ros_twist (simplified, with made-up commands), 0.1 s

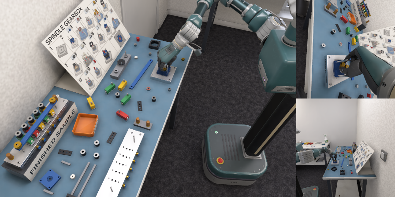R 544 -72 64, 12 -17 -98, 80 59 0, 6, tips 15 32 124, 16 63 126, 6 44 69, -10 41 61, -22 40 56. Base. Camera 579 790 915, 3 -61 -79, -100 -6 0

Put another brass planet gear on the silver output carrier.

twist: {linear: {x: 0.000, y: 0.000, z: 0.000}, angular: {x: 0.00, y: 0.00, z: 0.00}}
gripper: {position: 0.010}
thumb: {thumb_x: -0.001, thumb_y: -0.012, thumb_z: 0.000}
index: {index_x: 0.000, index_y: 0.000, index_z: 0.000}
middle: {middle_x: 0.000, middle_y: 0.000, middle_z: 0.017}
ring: {ring_x: 0.001, ring_y: -0.001, ring_z: 0.009}
little: {little_x: -0.010, little_y: -0.001, little_z: 0.007}
cmd_vel: {linear: {x: 0.000, y: 0.000}, angular: {z: 0.00}}
